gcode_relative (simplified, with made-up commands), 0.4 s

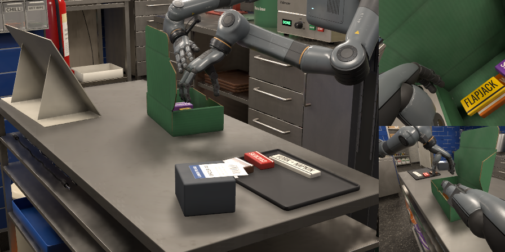R 454 -269 958, -47 45 -76, 57 81 12, 28, tips 58 103 74, 33 142 97, 6 153 101, -21 141 102. L 575 83 955, -4 1 -100, -100 -5 4, 83, tips 16 3 123, 28 -96 125, 6 -97 124, -17 -96 121. Base. Camera 1141 1725 1404, -29 -91 -30, -95 31 -1

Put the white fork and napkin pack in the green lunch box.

T1 G91 G1 X0.0 Y0.0 Z0.0 A0.0 B0.0 C0.0 S27.1
T2 G91 G1 X-8.1 Y95.8 Z3.0 A-0.4 B1.0 C0.1 S80.3
T2 M100 (thumb) 0.0 -3.5 0.0
T2 M100 (index) 0.3 3.1 0.2
T2 M100 (middle) 0.0 3.0 0.0
T2 M100 (ring) 0.7 3.1 0.0
